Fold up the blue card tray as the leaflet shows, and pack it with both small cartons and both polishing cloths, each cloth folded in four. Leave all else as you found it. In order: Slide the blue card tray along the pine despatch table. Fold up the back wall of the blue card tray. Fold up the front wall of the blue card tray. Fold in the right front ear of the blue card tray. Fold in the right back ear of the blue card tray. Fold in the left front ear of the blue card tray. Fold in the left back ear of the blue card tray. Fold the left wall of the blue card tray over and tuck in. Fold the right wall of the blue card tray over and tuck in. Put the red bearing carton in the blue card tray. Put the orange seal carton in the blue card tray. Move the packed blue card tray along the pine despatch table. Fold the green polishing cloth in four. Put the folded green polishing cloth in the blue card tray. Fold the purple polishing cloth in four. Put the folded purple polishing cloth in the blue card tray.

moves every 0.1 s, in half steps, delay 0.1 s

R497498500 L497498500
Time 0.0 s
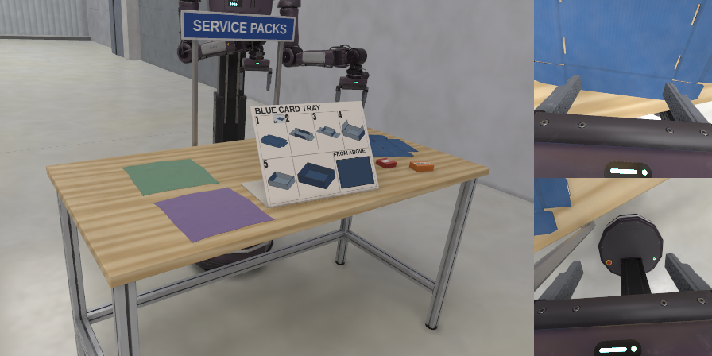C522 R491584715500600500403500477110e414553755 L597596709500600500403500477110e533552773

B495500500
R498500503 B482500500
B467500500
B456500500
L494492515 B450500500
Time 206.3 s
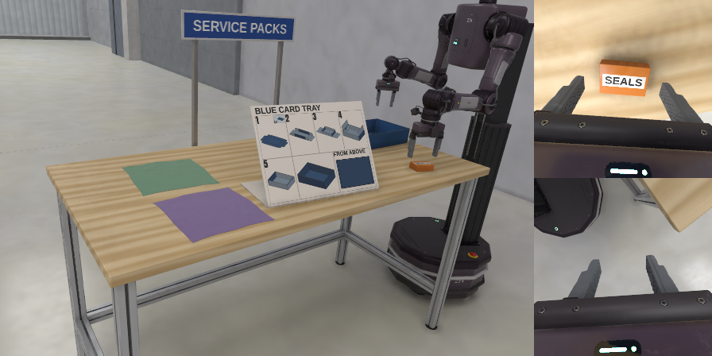C522 R660608794500600500400500506060e736574830 L656623630500600501596500528101e728575684

L504520498
L503504502497500500503
L503498502497500500497
L502498501500500500500
hold
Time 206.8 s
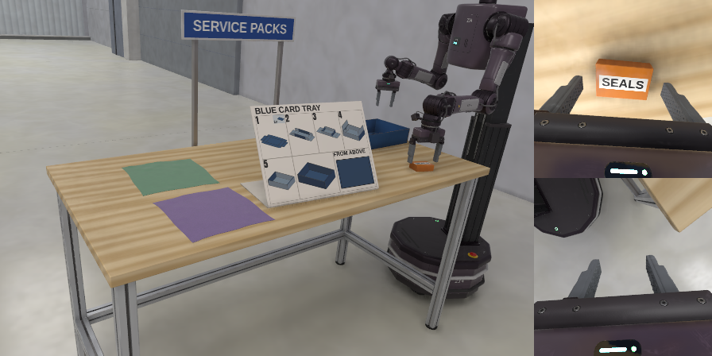C522 R660608794500600500400500506060e736574830 L656627629500600499596500528105e729575684

hold
hold
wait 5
L502504504
L502512504
L502516501
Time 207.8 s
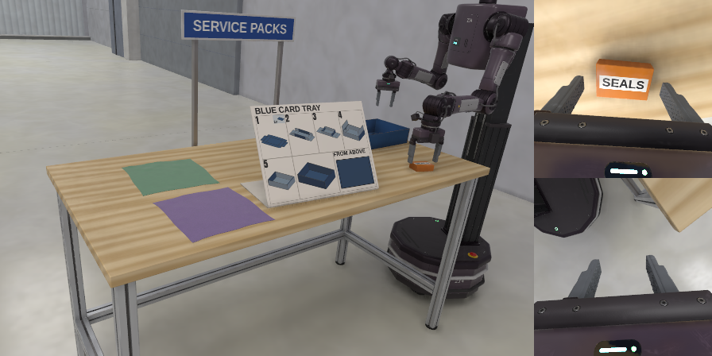C522 R660608794500600500400500506060e736574830 L656627629500600500596500528102e729575684

L502518501
L502518501
L502514501
L502506501
hold
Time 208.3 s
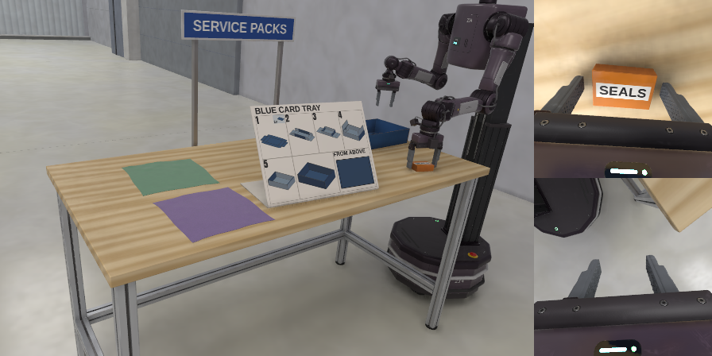C522 R660608794500600500400500506060e736574830 L656633629500600500596500528102e729575684

hold
L502498501500498500495
hold
hold
L502498501500502500495
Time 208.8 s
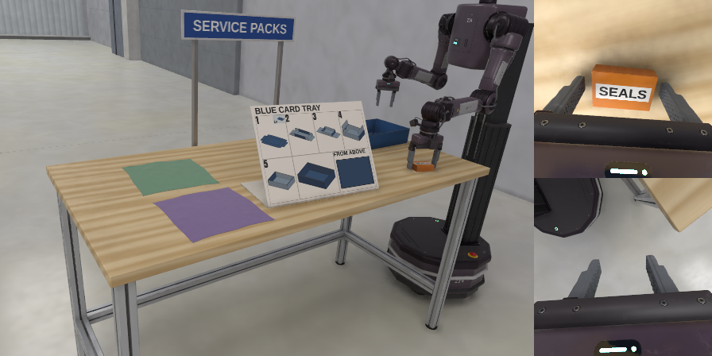C522 R660608794500600500400500506060e736574830 L656633630500600500596500529097e729575684

L502498501500502500495
L502498501500500500495
L502498501499500502495
L502498501499500502495
L502498501500500500495
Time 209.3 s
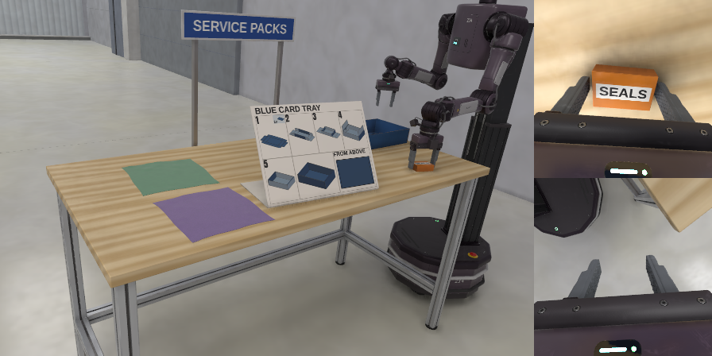C522 R660608794500600500400500506060e736574830 L656633629500600500596500528084e729575684

L502498501500500500495
L502498501500500500495
L502498501500500500495
L502498501500500500495
hold
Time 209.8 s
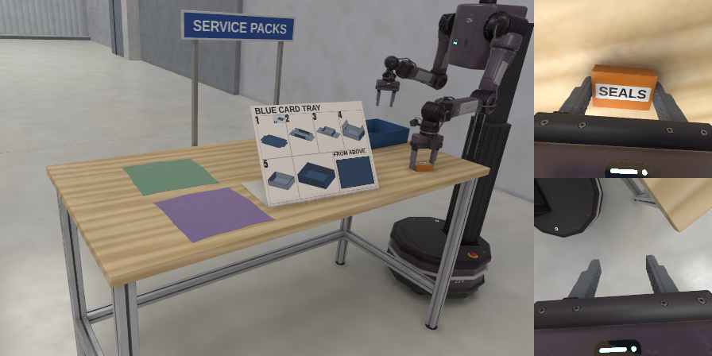C522 R660608794500600500400500506060e736574830 L656633629500600500596500528074e729575684

L502498501500500500495
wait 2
L500480507
L498462516500500500505
L497452522
L496452529500498500500
L494458540500496500500
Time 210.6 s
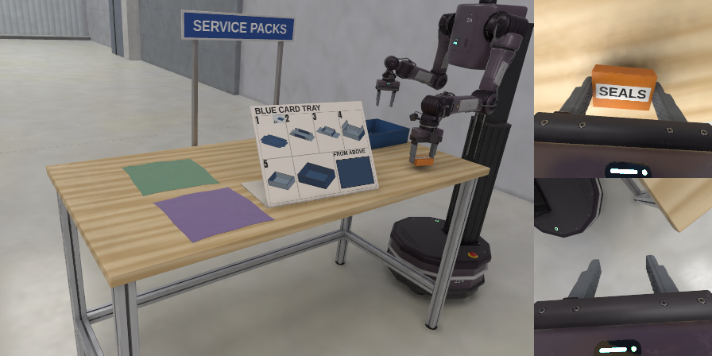C522 R660608794500600500400500506060e736574830 L655626632500600500596500528074e729576685

L491466550500494500500
L489472561500492500500
L490476566500492500500
L489474571500492500500
L488472572502490501500
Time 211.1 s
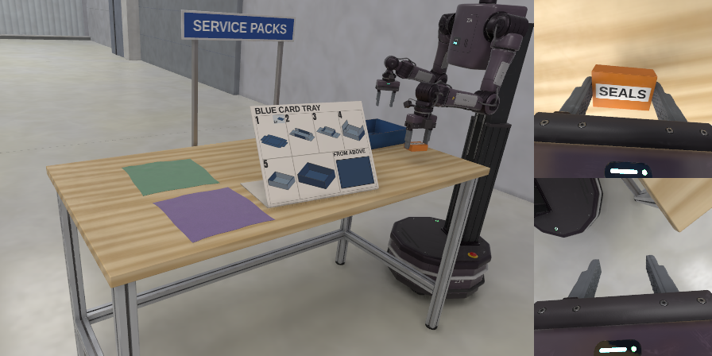C522 R660608794500600500400500506060e736574830 L653617647500600499594500534074e733577687

L487474574503492500500
L487474574501492498500e499500494
L487478574500490500500e497500493
L488484572500490500500e496500499
L487488574502492501500e490498503
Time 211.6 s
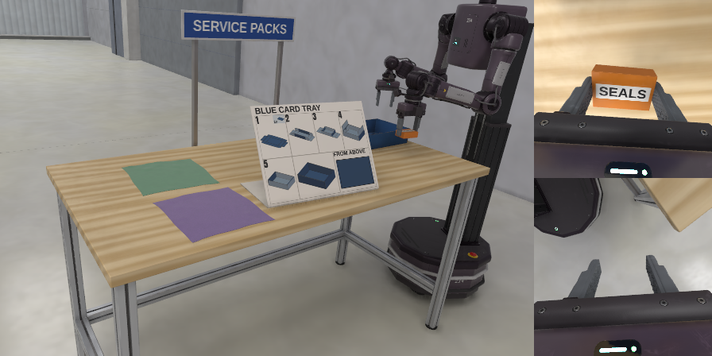C522 R660608794500600500400500506060e736575830 L648610669500600499590500543074e734577687

L484494577502492501500e487498505
L486498576500492500500
L486500571500492500500
L487498567502492501500
L488498565502492501500
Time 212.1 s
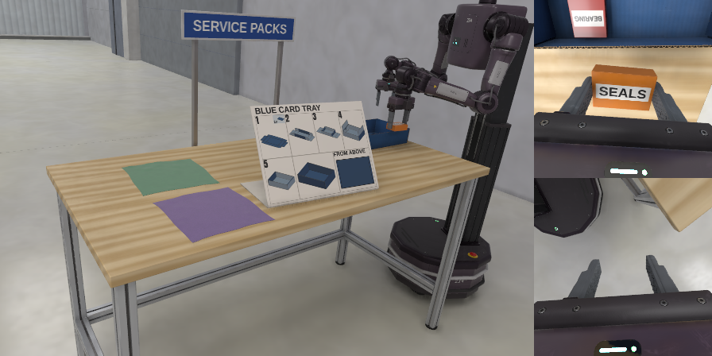C522 R660608794500600500400500506060e736575830 L644610690500600499586500550074e731577689

L489498561500492500500
L489498556500494500500
L491498550500494500500
L493498541500494500500
L495498524
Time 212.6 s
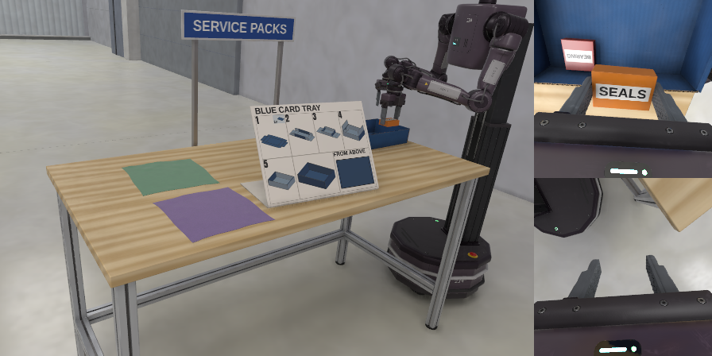C522 R660608794500600500400500506060e736575830 L641609705500600499583500556074e727576691

hold
L503498500502500501500
hold
L504500501
L511502505
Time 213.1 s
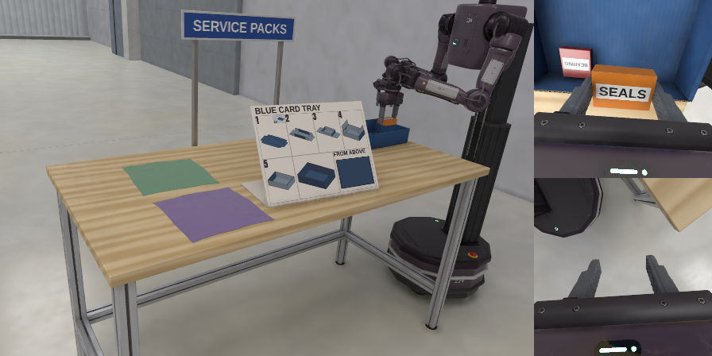C522 R660608794500600500400500506060e736575830 L640609708500600500582500557074e726576692

L519506511
L527508514
L528508515
L530508516
L532512518
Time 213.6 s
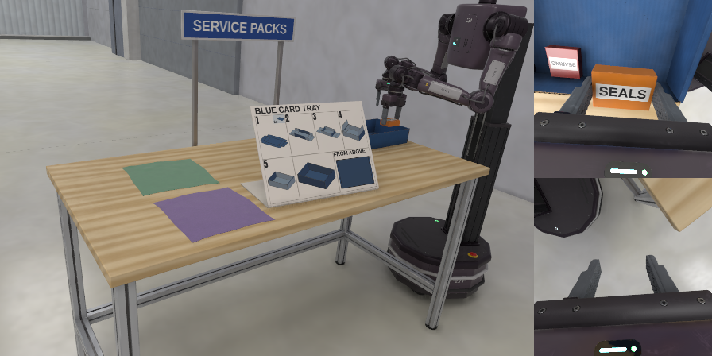C522 R660608794500600500400500506060e736575830 L646611711500600500582500557074e732577691

L525522513
L517530507
L510534503
L506538499
L503540500
